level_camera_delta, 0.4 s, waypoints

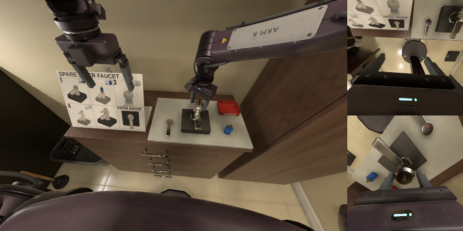R 120 402 395, 0 100 0, -72 0 69, 62. L -181 203 277, 0 100 0, 99 0 -13, 110. Base. Camera 559, 0 78 63, 100 0 0

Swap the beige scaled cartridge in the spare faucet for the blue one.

R501500500500580500500 L500500500500500500500 B500499500
